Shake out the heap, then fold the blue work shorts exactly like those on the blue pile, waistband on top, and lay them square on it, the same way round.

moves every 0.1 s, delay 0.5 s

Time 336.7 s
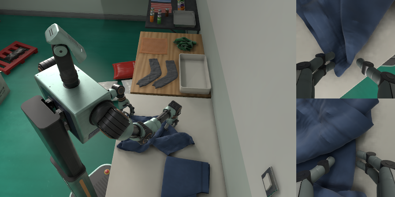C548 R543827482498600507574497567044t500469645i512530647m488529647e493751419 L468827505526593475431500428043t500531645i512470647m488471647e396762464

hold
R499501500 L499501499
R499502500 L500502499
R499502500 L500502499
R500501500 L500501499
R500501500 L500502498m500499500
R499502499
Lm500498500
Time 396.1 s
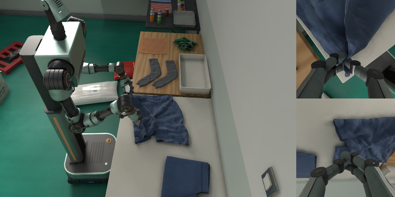C548 R489779458532593518481488597000t500500644i512500645m488500645e401763443 L468820555528593478431504427000t500506645i512495648m488493644e372761566

R470511495501500500500t500494501
R473513496500500502500t500496501i500505502m500505502 L499500500
R475517496499500503500t500495501i500506502 L499502500
R477521496499500504500m500506502 L499503501
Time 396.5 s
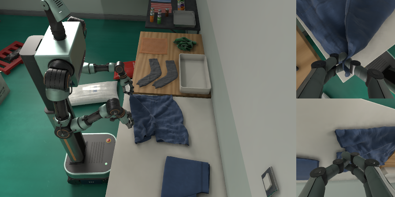C548 R476781455535592519481487597000t500500643i512500645m488500645e384761432 L468819555528593478431504427000t500506645i512495648m488493644e372761566

R478524497500499504500 L499503501
R479525497500499503500t500495502i500507503m500507503 L499503500
R481524498499500503500t500494501i500508503 L500503500
R482524499499500503500m500508503 L500503500
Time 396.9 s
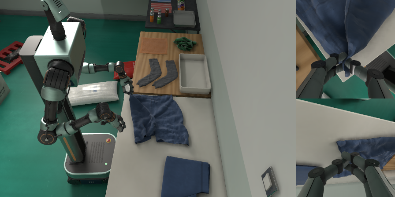C548 R463786452535592520481486597000t500499642i512499644m488500644e369754420 L468818555529593478431504427000t500506645i512495648m488493644e372761566

R484523500499499503500i500509503 L500503501
R485523500499499503500t500494502 L499504501
R487521501499500503500t500493502 L499503500
R488520501500500503500 L499503500
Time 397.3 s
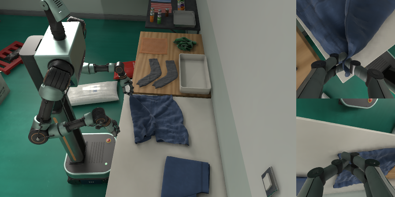C548 R454796451530593519481486597000t500498641i512499644m488499644e360749418 L468820555529593478431504427000t500506645i512495648m488493644e372761566

R489519501500499503500 L500504500
R489519501499499504500t500494502 L500504500
R490519502499500504500 L500503500
R491518502499500503500 L500503501
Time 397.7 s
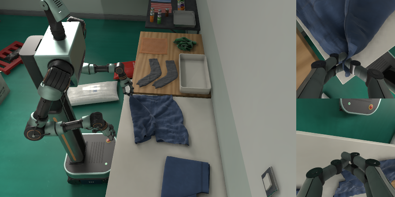C548 R447807450526595518481487597000t500498641i512499643m488499644e354748423 L468822555529593478431504427000t500506645i512495648m488493644e372761566

R492518502500499502500 L500504501
R493516501500499502500i500509504m500509504 L500503500
R496509501
L499500500
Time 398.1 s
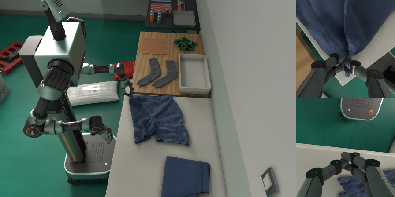C548 R442816451521596518481486597000t500497640i512499643m488499643e352748428 L468824555528593478431504427000t500506645i512495648m488493644e372761566

L499500500
hold
hold
hold
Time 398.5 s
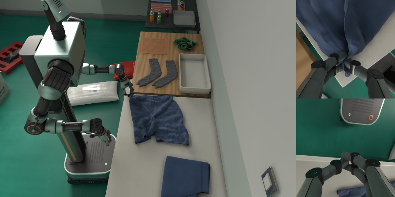C548 R438823451517597517480486597000t500497640i512499643m488499643e352749432 L468825555529593478431504427000t500506645i512495648m488493644e373761566

R500500500 L500500500
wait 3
R503495500500504501500t500491503i500511505m500511504
R507491500501507502500t500481504i500522506m500521505
R509489500501508503500t500469504i500526505m500529504
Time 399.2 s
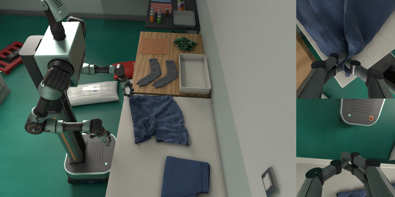C548 R438824451517597517480486597000t500497640i512499643m488500644e352749433 L468825555528593478431504427000t500506645i512495648m488493644e373761566

R509489500501509503500t500473502i500528501m500526501
R510489500502509502500t500484500i500518499m500517499
R510489500502509502500t500494500i500510499m500507499
R510488500501509503500t500500501i500503499
R510488501501510503500i500500499m500499499
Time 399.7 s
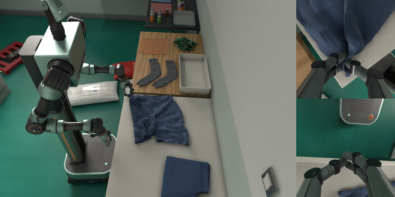C548 R440823451516597517486485598000t500491642i512507647m488509647e353750433 L468825555529593478431504427000t500506645i512495648m488493644e373761566

R511488502502510502500i500499499 L500500501
R512489502502510502500t500502500m500499499
R513489502502511503500i500499500m500499500
R513489502502512503500m500499500 L500499500
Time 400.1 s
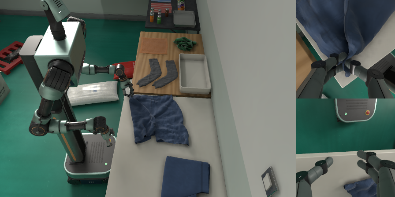C548 R444818451515597517499483598050t500465644i512532648m488533648e357752432 L468825555529593478431504427000t500506645i512495648m488493644e373761566

R514490502502512503500i500499500
R515491502502511503500
R515493502502512504500t500501501i500499500m500499500
R516494503502513504500
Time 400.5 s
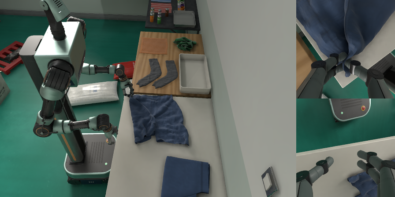C548 R449813452514598517515481597048t500467645i512532647m488532647e362754432 L468826555528593478431504427000t500506645i512495648m488493644e373761566

R517496503502513503500
R517498503501513503500t500501500
R517499504501514503500
R519499505501514503500
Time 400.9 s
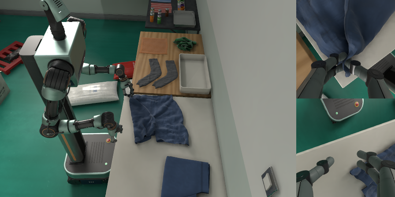C548 R455809453512598518532479592046t500468645i512531647m488531647e369758433 L468826555528593478431504427000t500506645i512495648m488493644e373761566

R519499505500514504500
R519499506500514504500
R520499507501514503500
R519499507501513503500
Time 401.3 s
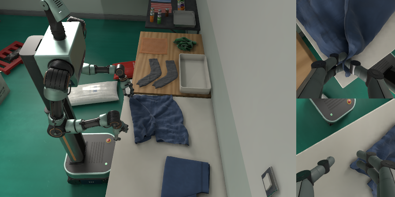C548 R462808454510598518551479584045t500469646i512531647m488530647e378760436 L468826555528593478431504427000t500506645i512495648m488493644e373761566

R519499507500513503500
R520499508500514503500
R520499509501514503500
R520499510501513503500
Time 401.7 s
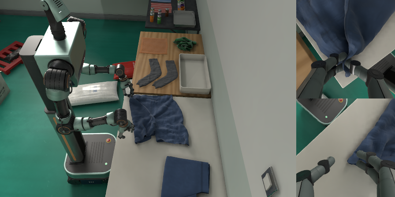C548 R471808456508598517569482571044t500469646i512530647m488530647e388763442 L468826555528593478431504427000t500506645i512495648m488493644e373761566

R519499510500512503500
R519499510500512503500
R518499510501512503500
R518499509501512503500
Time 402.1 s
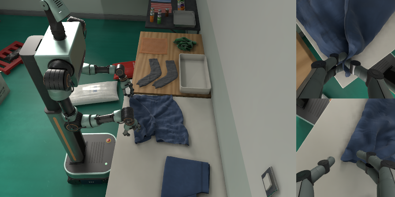C548 R479808459507598516582485555044t500469646i512530647m488530647e397763447 L468826555528593478431504427000t500506645i512495648m488493644e373761566

R518499509500511502500
R517499510500511502500
R516499509500510502500
R516499510501510502500
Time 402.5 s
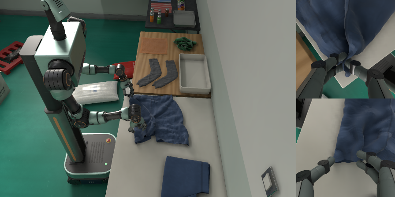C548 R488808464505599516592489539044t500469646i512530647m488530647e407762453 L468826555528593478431504427000t500506645i512495648m488493644e373761566

R516499510501510502500
R515499509500509502500
R515499508500509502500
R515499509500509502500
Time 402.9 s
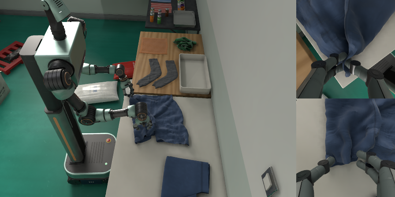C548 R496808468503599516597493522044t500469646i512530647m488530647e415760456 L468826555528593478431504427000t500506645i512495648m488493644e373761566

R515499509501508502500
R513499508501508502500
R508499504
hold
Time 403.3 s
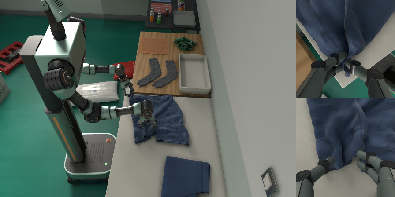C548 R503808472502599516600497508044t500469646i512530647m488530647e423757459 L468826555528593478431504427000t500506645i512495648m488493644e373761566

R499499500
hold
hold
hold
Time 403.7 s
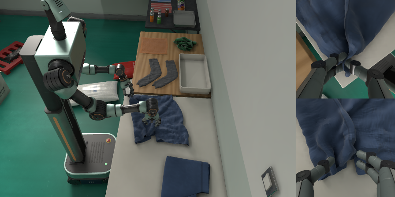C548 R510808476500599517600500495044t500469646i512530647m488530647e430754460 L468826555528593478431504427000t500506645i512495648m488493644e373761566

R499505502t500498500i500502500m500502500
R499511503
R500515504
R501516504
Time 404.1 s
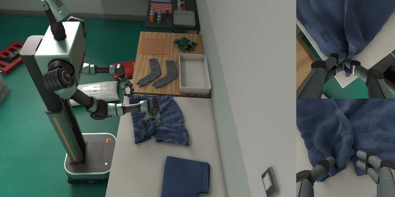C548 R511808477501599517600500494044t500469646i512530647m488530647e431753461 L468826555528593478431504427000t500506645i512495648m488493644e372761566

R500517504
R500518504
R500519503
R500517503
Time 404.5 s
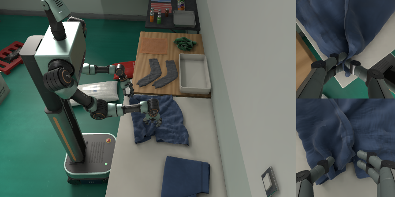C548 R511811477500599517600501494047t500468646i512532647m488532647e431753461 L468826555528593478431504427000t500506645i512495648m488493644e372761566

R500515502
R499513501
R499507500
hold
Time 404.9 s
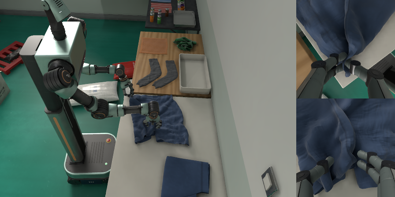C548 R511819479500599517600501494048t500467646i512532647m488532647e432753461 L468826555528593478431504427000t500506645i512495648m488493644e372761566

hold
hold
Rt500505500i500495500m500494500
hold
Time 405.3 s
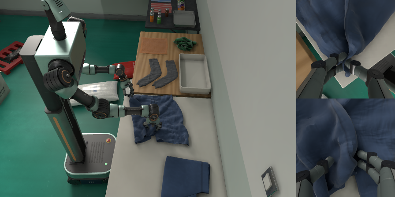C548 R512826480500599517600501494048t500467646i512532647m488532647e434752461 L468826555528593478431504427000t500506645i512495648m488493644e372761566

Rt500505500i500495500
Rt500506500i500495500m500494500
Rt500506500i500495500m500494500
Rt500506500i500495500m500494500
Rt500506500i500495500m500494500
Rt500506500i500495500m500494500
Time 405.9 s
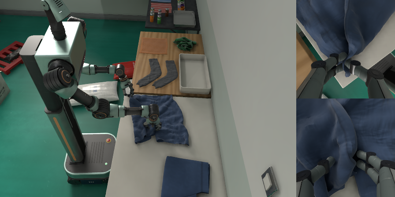C548 R512826480501599517600500494042t500470646i512529647m488529647e434752461 L468826555528593478431504427000t500506645i512495648m488493644e372761566

Rt500506500i500495500m500494500
Rt500506500i500495500m500494500
Rt500506500i500495500m500494500
Rt500506500i500495500m500494500
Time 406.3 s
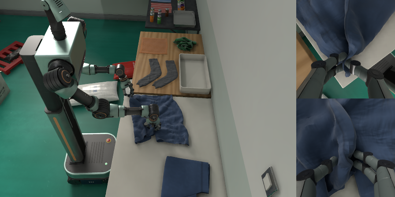C548 R512826480501599517600500494029t500477646i512524647m488522647e434752461 L468826555528593478431504427000t500506645i512495648m488493644e372761566

Rt500506500i500494500m500494500
Rt500506500i500494500m500494500
Rt500506500i500494500m500493500
Rt500506499i500494499m500493499
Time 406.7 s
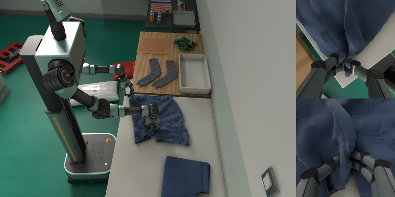C548 R512826480501599517600500494017t500484646i512518647m488516647e434752461 L468826555528593478431504427000t500506645i512495648m488493644e372761566

Rt500507499i500494499m500492499
Rt500503498i500493499m500492498
Rm500496498
Rt500503498i500493499
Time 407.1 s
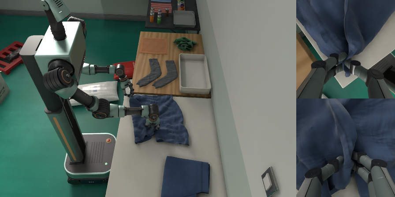C548 R512826480501599517600500494004t500490646i512512647m488510647e434752461 L468826555528593478431504427000t500506645i512495648m488493644e372761566

Ri500493499
Ri500497499m500496498
Rt500515493i500489495m500487495
Rt500526485i500481489m500478489
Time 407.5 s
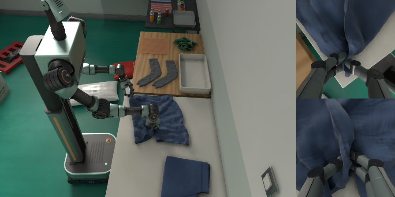C548 R512826480501599517600500494000t500490647i512508648m488507649e434752461 L468826555528593478431504427000t500506645i512495648m488493644e372761566

Rt500533478i500475484m500472484
Ri500475485
Rt500531480m500474485
Ri500477487
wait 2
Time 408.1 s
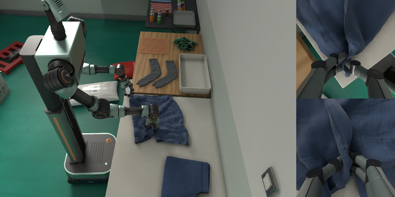C548 R512826480501599517600500494000t500490646i512505647m488507648e434752461 L468826555528593478431504427000t500506645i512495648m488493644e372761566

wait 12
R498492499500500499500
R497485497
R496480497
R495479496500500499500
R493477495500501497500
R491477493500501494500
R490477492500501493500
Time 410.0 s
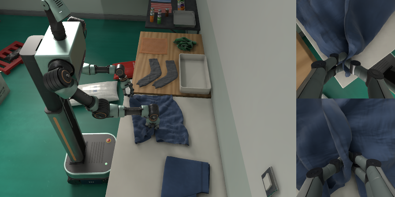C548 R512825480501599517600500494000t500492645i512504646m488505647e433752461 L468826555528593478431504427000t500506645i512495648m488493644e372761566

R489477491500501493500
R489479491501501493500
R489481490501501493500
R489484490500501494500
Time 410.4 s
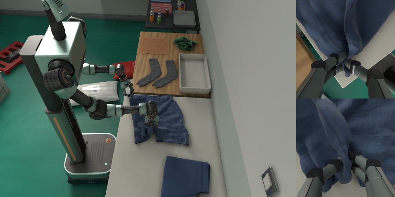C548 R510816478504599517600497493000t500492645i512504646m488505647e428755461 L468826555528593478431504427000t500506645i512495648m488493644e372761566

R490487492500501495500
R494492495
R498496498
hold
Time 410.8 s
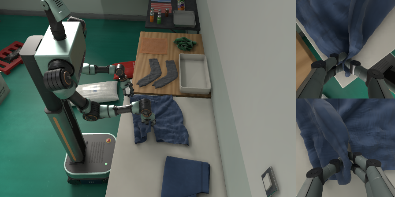C548 R506807475515597517599487492000t500492645i512504646m488505647e418759461 L468826555528593478431504427000t500506645i512495648m488493644e373761566

hold
hold
hold
hold
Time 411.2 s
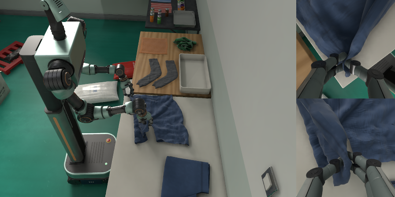C548 R502802471522596517597480490000t500492645i512504646m488505647e412761460 L468826555529593478431504427000t500506645i512495648m488493644e373761566

hold
hold
R495491499501500498500 L499497500
R492482499502500496500 L499494500
R489478499502501495500 L499493500
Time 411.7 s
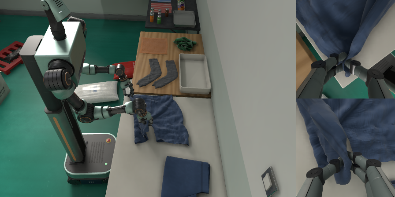C548 R502801471522596517597480490000t500492645i512504646m488505647e412761460 L468826555528593478431504427000t500506645i512495648m488493644e373761566

R488478499502501496500 L498494500
R488479499503500496500 L499494500
R488482498503500495500 L499494500
R486483498503500495500 L500494500
R485485498503500495500 L499495500
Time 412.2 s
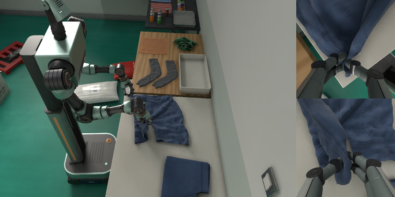C548 R501798471524595519597477490000t500492645i512504646m488505647e409761460 L468824555529593478431504427000t500506645i512495648m488493644e372761566

R484488498503500494500 L499495500
R483491497503500495500 L499495500
R480495496503500496500 L499496500
R478499495 L499497500
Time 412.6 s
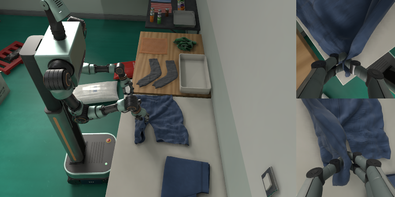C548 R496789471531593522595471488000t500492645i512504646m488505647e403762459 L468822555529593478431504427000t500506645i512495648m488493644e372761566

R475501494 L499497500
R473502494 L499497500
R472503493 L499497500
R470504492 L499497500
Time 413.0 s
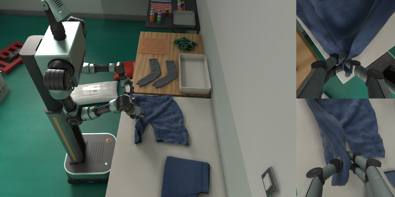C548 R490784470538589526592464487000t500492645i512504646m488505647e394763457 L468820555529593478431504427000t500506645i512495648m488493644e372761566

R470505492
R473506493 L499498500
R474509494500500501500 L499499500
R476512495499500502500 L499501501
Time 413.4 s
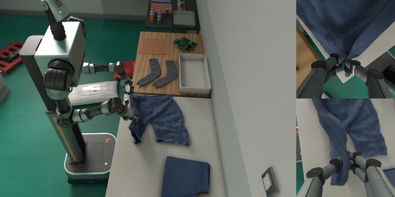C548 R480785468540588527592463486000t500492645i512504646m488505647e383762452 L468819555528593478431504427000t500506645i512495648m488493644e372761566

R477515496499500503500 L500502501
R479517496499499503500 L500503501
R480520496499499503500 L500503501
R481522496499500503500 L499503500
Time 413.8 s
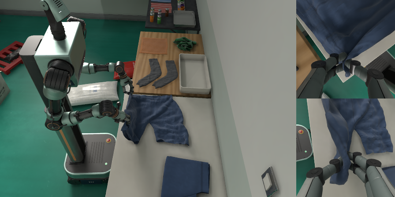C548 R468787465540588527592463486000t500492645i512504646m488505647e369759445 L468819555528593478431504427000t500506645i512495648m488493644e372761566

R482523496499500503500 L499504500
R484522497 L499504501
R486521498500499502500 L500504501
R488519499499499503500 L500503501
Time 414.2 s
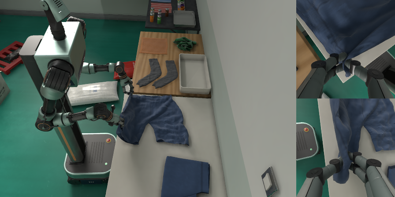C548 R459794463536589526593466487000t500492645i512504646m488505647e359755441 L468819555528593478431504427000t500506645i512495648m488493644e372761566

R489519499499499504500 L501503501
R490519499499499504500 L500504501
R491519498499499504500 L500504501
R492518499499500503500 L500503501
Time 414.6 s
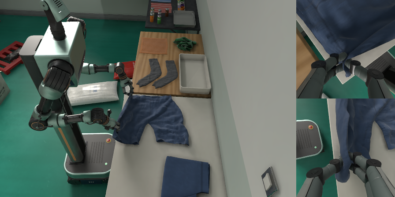C548 R451803462533591526594469488000t500492645i512504646m488505647e353751440 L468821555528593478431504427000t500506645i512495648m488493644e372761566

R493517499499500503500 L501503501
R493518499499499503500 L501503502
R495518499499499503500 L500503502
R496516499499499503500 L500503502
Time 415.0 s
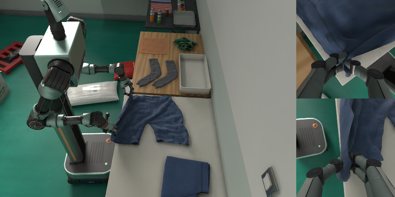C548 R447812462528592526596474489000t500492645i512504646m488505647e351750441 L468823555528593478431504427000t500506645i512495648m488493644e372761566

R497511499
hold
hold
L501499501
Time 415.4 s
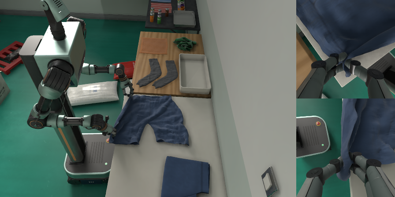C548 R443819461524594525597478490000t500492645i512504646m488505647e351750443 L468825555528593478431503427000t500506645i512495648m488493644e373761566

R499499499 L501498501
R499492499500500500500 L502492501
R500484500501500499500 L502487502
R501480500501500498500 L502484502
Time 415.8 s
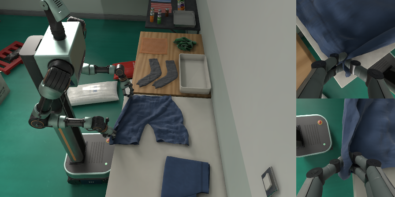C548 R443824462522594524597480490000t500492645i512504646m488505647e352751443 L468826555528593478431503427000t500506645i512495648m488493644e372761566

R503479499501500498500 L503483501
R504478499501500498500 L504482501
R505477500502500498500 L505481501
R506477500502500497500 L506481501501499499500
R508476499501500497500 L507481500
